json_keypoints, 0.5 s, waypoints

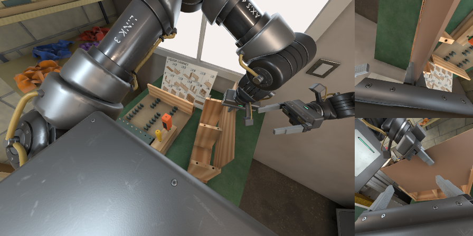R 502 -106 396, -54 77 -34, 84 47 -27, 110. L 502 25 364, 33 10 -94, -28 96 0, 3. Base. Head 34 55. Camera 110 40 761, 47 32 -82, 56 -83 0
{"right": {"points": [566.8, -197.8, 437.1, 447.6, -135.8, 413.5, 556.6, -75.2, 378.0]}, "left": {"points": [463.3, 13.1, 476.6, 499.1, 35.8, 363.8, 505.6, 13.9, 363.7]}, "base": [0.0, 0.0, 0.000], "head": [0.591, 0.966]}

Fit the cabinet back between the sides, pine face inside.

{"right": {"points": [566.4, -197.7, 437.2, 447.2, -135.7, 413.6, 556.3, -75.2, 378.1]}, "left": {"points": [463.0, 13.6, 389.4, 498.8, 34.7, 276.4, 504.5, 15.5, 276.4]}, "base": [0.1, 0.0, 0.000]}
